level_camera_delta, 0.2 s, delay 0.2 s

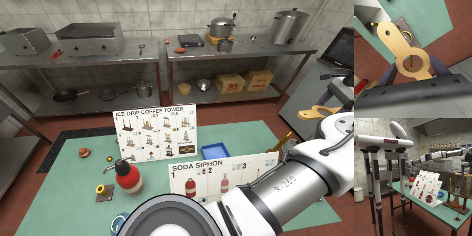R 566 349 372, 1 100 0, 25 0 97, 82. Base. Head -7 46. Camera 1476, 0 72 70, 100 0 0

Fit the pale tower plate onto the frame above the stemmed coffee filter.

R487507487501500500490 B500500500 E499500
